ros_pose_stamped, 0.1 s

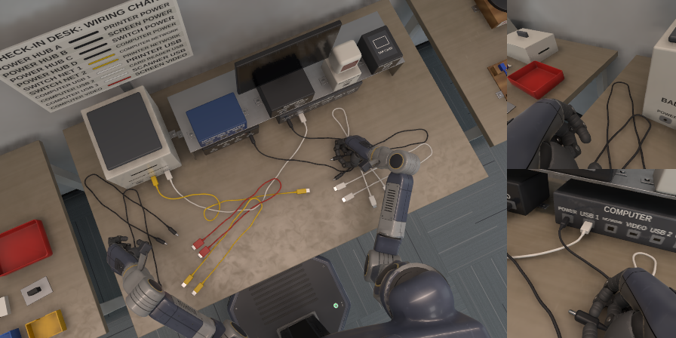R 436 -332 759, -4 47 -88, 99 -7 -8, 0, tips 18 36 106, 18 58 109, 7 44 65, -10 40 59, -21 40 53. L 457 331 873, 38 -29 -88, -61 -79 0, 13, tips 17 -27 107, 17 -67 108, 7 -43 74, -10 -40 66, -22 -39 59. Base. Camera 302 36 1996, 17 -8 -98, -42 -91 0
right_pose: {position: {x: 0.4360, y: -0.3323, z: 0.7589}, orientation: {x: -0.716, y: -0.655, z: -0.150, w: 0.191}}
right_gripper: {position: 0.0001}
right_thumb: {thumb_x: 0.0182, thumb_y: 0.0362, thumb_z: 0.1062}
right_index: {index_x: 0.0185, index_y: 0.0585, index_z: 0.1086}
right_middle: {middle_x: 0.0066, middle_y: 0.0441, middle_z: 0.0655}
right_ring: {ring_x: -0.0098, ring_y: 0.0402, ring_z: 0.0586}
right_little: {little_x: -0.0213, little_y: 0.0400, little_z: 0.0532}
left_pose: {position: {x: 0.4568, y: 0.3311, z: 0.8734}, orientation: {x: 0.919, y: -0.311, z: 0.231, w: 0.079}}
left_gripper: {position: 0.0132}
left_thumb: {thumb_x: 0.0170, thumb_y: -0.0270, thumb_z: 0.1065}
left_index: {index_x: 0.0172, index_y: -0.0671, index_z: 0.1081}
left_middle: {middle_x: 0.0065, middle_y: -0.0433, middle_z: 0.0745}
left_ring: {ring_x: -0.0098, ring_y: -0.0399, ring_z: 0.0658}
left_little: {little_x: -0.0216, little_y: -0.0391, little_z: 0.0594}
base: {forward: 0.0000, left: 0.0000, turn_left: 0.000}

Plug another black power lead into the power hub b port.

right_pose: {position: {x: 0.4361, y: -0.3321, z: 0.7580}, orientation: {x: -0.716, y: -0.654, z: -0.150, w: 0.192}}
right_gripper: {position: 0.0000}
right_thumb: {thumb_x: 0.0222, thumb_y: 0.0632, thumb_z: 0.0862}
right_index: {index_x: 0.0245, index_y: 0.0314, index_z: 0.0874}
right_middle: {middle_x: 0.0066, middle_y: 0.0451, middle_z: 0.0625}
right_ring: {ring_x: -0.0098, ring_y: 0.0411, ring_z: 0.0570}
right_little: {little_x: -0.0213, little_y: 0.0410, little_z: 0.0512}
left_pose: {position: {x: 0.4569, y: 0.3309, z: 0.8734}, orientation: {x: 0.919, y: -0.311, z: 0.231, w: 0.078}}
left_gripper: {position: 0.0135}
left_thumb: {thumb_x: 0.0173, thumb_y: -0.0272, thumb_z: 0.1068}
left_index: {index_x: 0.0166, index_y: -0.0676, index_z: 0.1082}
left_middle: {middle_x: 0.0065, middle_y: -0.0433, middle_z: 0.0746}
left_ring: {ring_x: -0.0098, ring_y: -0.0399, ring_z: 0.0659}
left_little: {little_x: -0.0215, little_y: -0.0386, little_z: 0.0595}
base: {forward: 0.0002, left: 0.0000, turn_left: 0.000}
